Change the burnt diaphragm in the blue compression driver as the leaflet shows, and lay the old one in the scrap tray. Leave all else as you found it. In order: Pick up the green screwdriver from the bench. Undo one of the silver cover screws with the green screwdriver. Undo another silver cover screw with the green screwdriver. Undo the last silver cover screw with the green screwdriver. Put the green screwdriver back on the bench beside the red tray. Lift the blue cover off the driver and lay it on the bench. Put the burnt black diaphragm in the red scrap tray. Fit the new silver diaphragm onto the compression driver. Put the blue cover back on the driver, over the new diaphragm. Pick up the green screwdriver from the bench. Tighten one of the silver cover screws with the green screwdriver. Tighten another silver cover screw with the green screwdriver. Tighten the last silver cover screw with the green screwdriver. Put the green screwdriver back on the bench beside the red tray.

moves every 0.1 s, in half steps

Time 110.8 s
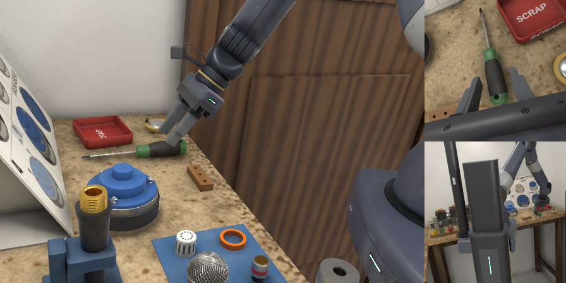C525 R489586438446582480466500594046e549466420

R494410470497508488500
R490418442496516480500
R483442421497524471500
R480468407497528467500
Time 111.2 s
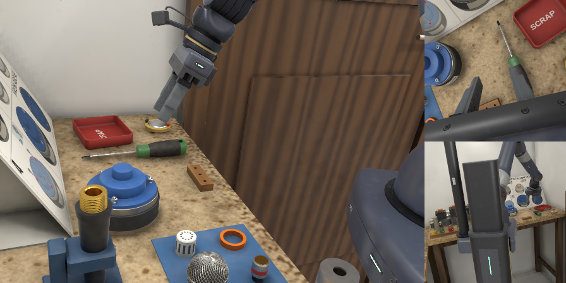C525 R486570424459590485480507598046e553453403

R480484402497532465497
R480494396499534464500
R479498394503536464500
R479502394505538464500
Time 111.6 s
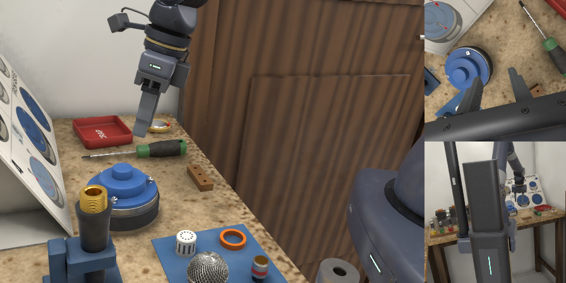C525 R482569400482598494508508599043e549451388

R480502400506536467500
R483510421505530474500
R490518444504522483500
R497518471503512490500
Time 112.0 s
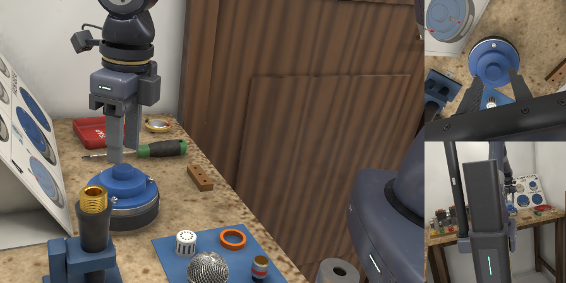C525 R478572385499600500528500596043e540455378

R501514491
hold
hold
hold
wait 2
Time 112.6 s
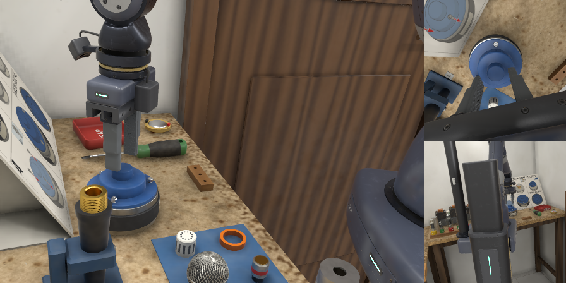C525 R478573384500600500528500596043e539456378

hold
R501500502
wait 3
R503508501
R503516501
R503520501
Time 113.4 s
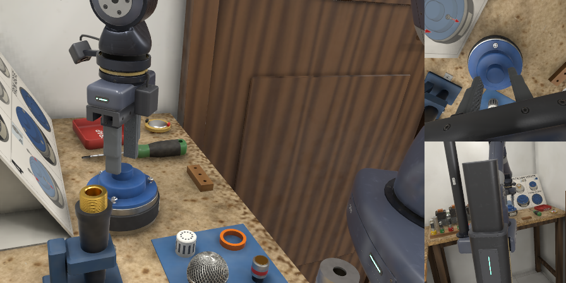C525 R478575384500600500528500596043e537457378

R503520501
R503516501
R503508501
R503504501
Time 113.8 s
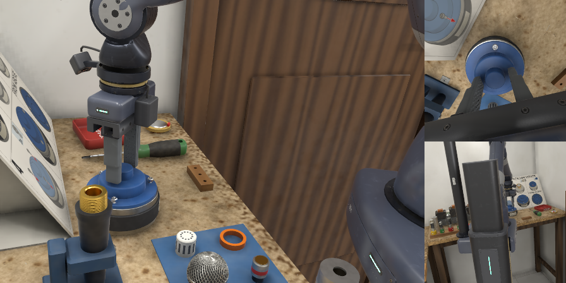C525 R478579385500600500528500596043e536458378

hold
hold
hold
R500498500
R499498498500500500492
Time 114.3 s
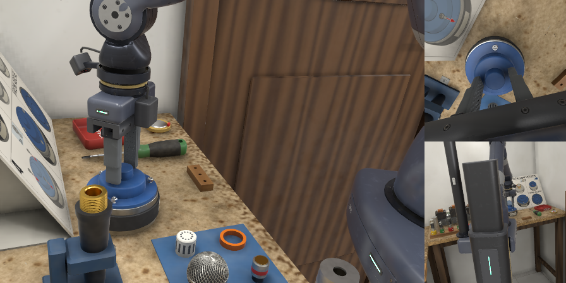C525 R478579385500600500528500596043e535459378

hold
hold
R501500502500500500492
hold
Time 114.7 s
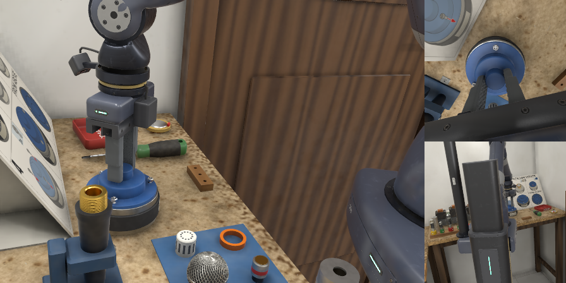C525 R478579384500600500528500596030e535459378

R503498501500500500492
hold
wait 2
R500496500
R500492500
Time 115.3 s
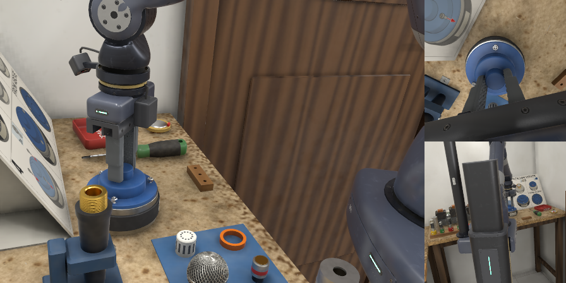C525 R478579384500600500528500596029e535459378

R502488499
R503486501
R501484502
R503480501
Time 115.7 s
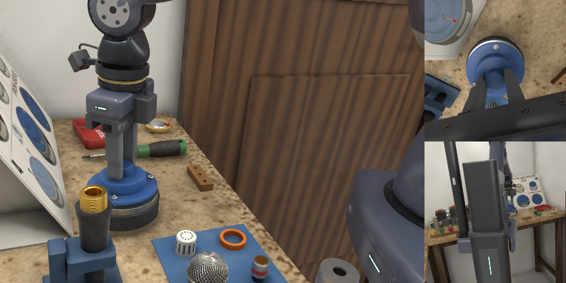C525 R478578384501600500528500596029e536458378

hold
hold
hold
R500498500
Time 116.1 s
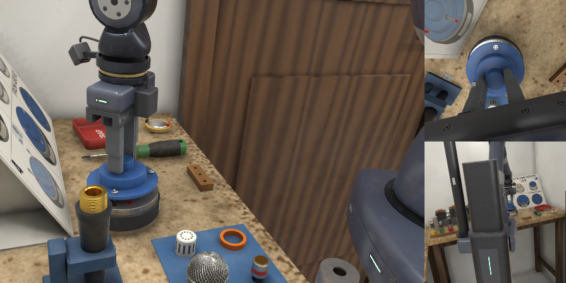C525 R478575384500600500528500596029e537457378

hold
R503498501
R503496501
R504480505
